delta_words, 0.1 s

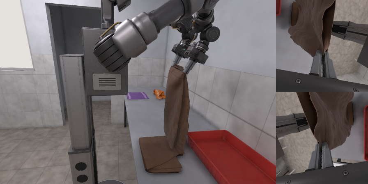R 269 99 722, -43 90 0, 89 42 18, 4. L 241 82 868, -40 90 -16, -89 -42 -16, 5. Base. Camera 638, 1 30 95, 100 -4 0

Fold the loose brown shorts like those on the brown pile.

R near 1 tipaway 0 close 4 L up 1 near 1 tipaway 0 close 5
